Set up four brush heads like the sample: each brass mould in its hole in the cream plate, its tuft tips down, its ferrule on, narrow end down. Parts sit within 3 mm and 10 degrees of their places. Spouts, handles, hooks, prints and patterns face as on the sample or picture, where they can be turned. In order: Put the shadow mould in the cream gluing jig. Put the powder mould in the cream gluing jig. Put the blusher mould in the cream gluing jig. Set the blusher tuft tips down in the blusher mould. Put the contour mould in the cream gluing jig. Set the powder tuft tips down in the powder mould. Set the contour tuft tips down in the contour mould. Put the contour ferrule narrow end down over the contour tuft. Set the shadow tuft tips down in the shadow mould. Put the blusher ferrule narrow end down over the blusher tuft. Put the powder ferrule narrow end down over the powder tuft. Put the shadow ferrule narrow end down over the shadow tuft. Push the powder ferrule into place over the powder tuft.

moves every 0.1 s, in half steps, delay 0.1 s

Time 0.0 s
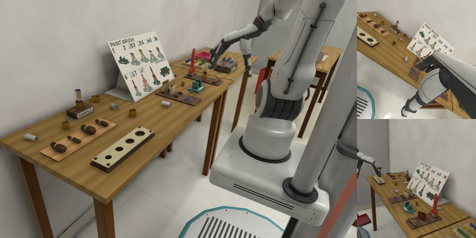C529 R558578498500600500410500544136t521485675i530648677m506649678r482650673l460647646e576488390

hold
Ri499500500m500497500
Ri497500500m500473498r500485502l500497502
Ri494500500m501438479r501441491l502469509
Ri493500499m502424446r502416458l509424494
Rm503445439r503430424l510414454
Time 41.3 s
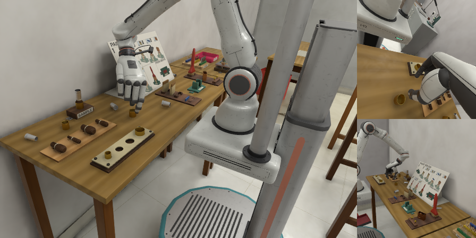C529 R461616474494600495541498409027t521533676i522601678m509561604r486558591l470556583e525493470

R480524549513516482500l500500501
R487524529511510488500
R495520514505506494500
R500512506
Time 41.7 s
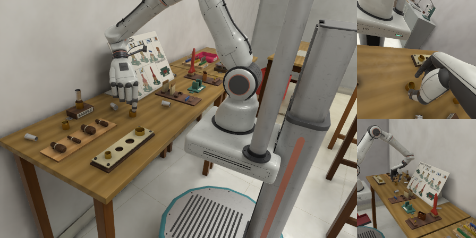C529 R457621484507600502532499405027t521532676i522601678m509562605r486557594l469556584e515500476

R501502501503500500500
hold
hold
hold
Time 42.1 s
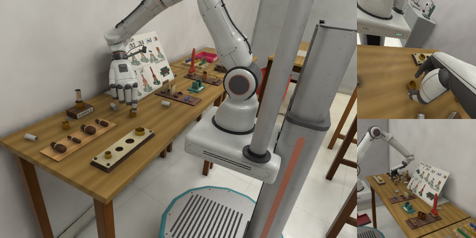C529 R457622485508600503531500405027t521532676i522601678m509562605r486557594l469556584e514501476

hold
hold
R501500499
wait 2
R503498500
hold
R503504500
R503514500499500501500
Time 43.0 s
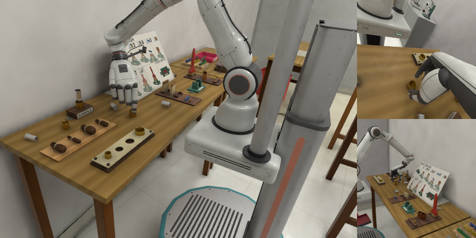C529 R457622484507600503531501405027t521532676i522601678m509562605r486557594l469556584e514501476

R503520500t500505500i500494500
R503518503t500510500i500489500
R501510501t500511500i500488500
Rt500510500i501488500
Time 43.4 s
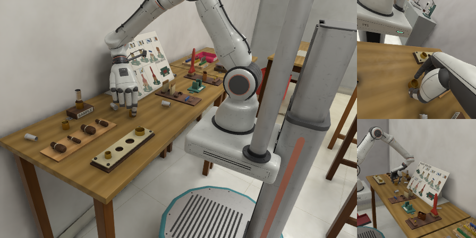C529 R457627485507600502531500405017t521539676i522593678m509562605r486557594l469556584e512502477

Rt500502500i500499500
R503500500t500502499i500496498m500500499r500500499
Rt501506498i501492497m500500496r500500496l501501497
R503498500t500509497i501490497l501501496
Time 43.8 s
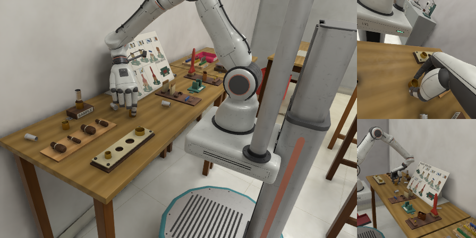C529 R457627485507600502531500405014t521541677i522590678m509562605r486557593l469556584e512502477

R503488494m500500495r500500496
R504480487t500510498i501490498m500500495r500500496l501501496
R506474470500502500500r500500496
R508472453m500500496r500501496l501501497
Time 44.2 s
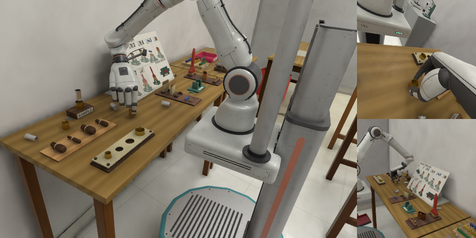C529 R458624483507600503531500405013t521541676i522589678m509562599r486557588l470557579e513501476

R509468433500502500500m500500496r500501496l500501497
R512466419
R512462409499502499500t501510497m500500496r500501496l500501497
R512462403m500500496l500501497
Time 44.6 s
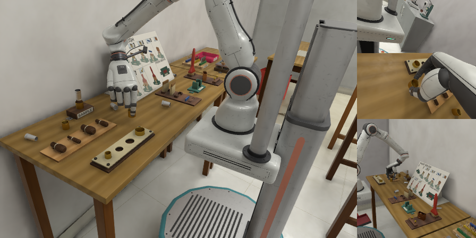C529 R460618467507600503530501405013t521541677i522589678m509562594r486558583l470558575e519496469

R513470399497502500500
R515482397497504500500m500501497r499502498
R514496402
R513510412497502500500
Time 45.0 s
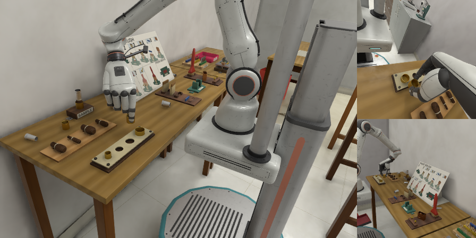C529 R462613445507600503528501404013t521542676i522589678m509563590r486560580l469559573e527491460

R509522430
R507530450497504500500
R506530473
R502524489
